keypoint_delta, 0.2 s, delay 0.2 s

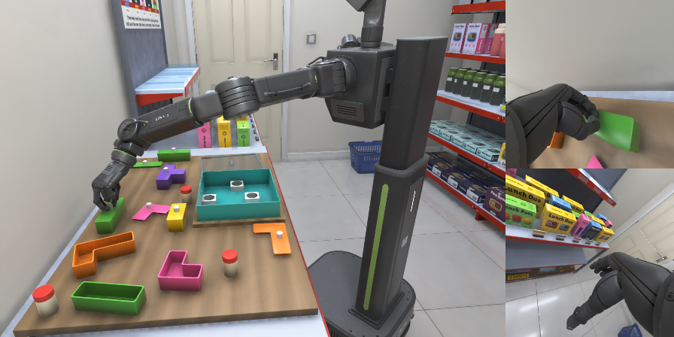R 354 249 1597, 0 100 0, -71 0 71, 81, tips 13 -10 103, 18 89 104, 3 90 105, -11 90 102, -24 88 86. L -390 422 741, -2 100 -6, 60 6 80, 6, tips 13 -28 103, 21 -45 105, 5 -50 105, -9 -36 47, -18 -35 43. Base. Camera 490, -1 40 92, 100 2 0

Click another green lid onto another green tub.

R498499499500501501500501501t500500500 L499500501504500504496499492t501504500i500495500m500496500r500500500l500500500 B500500500
